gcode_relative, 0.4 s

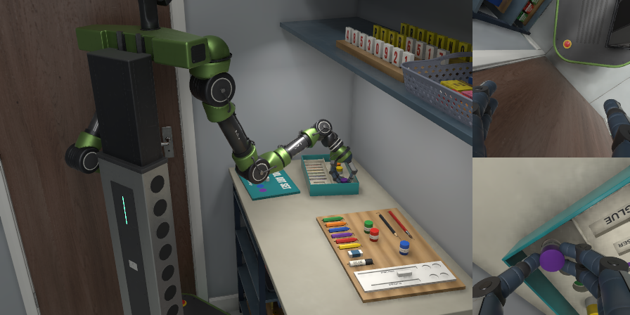R 588 -459 907, 12 -12 -99, -16 98 -14, 21, tips 0 -20 145, 12 18 147, -12 18 146. L 128 221 768, 21 0 -98, -98 0 -21, 126, tips 0 75 145, 12 -74 147, -12 -74 147. Base. Camera -1103 -1330 1857, 69 60 -41, 64 -77 -4

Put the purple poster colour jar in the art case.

T1 G91 G1 X4.0 Y-4.5 Z-9.0 A5.9 B4.9 C0.3 S6.0
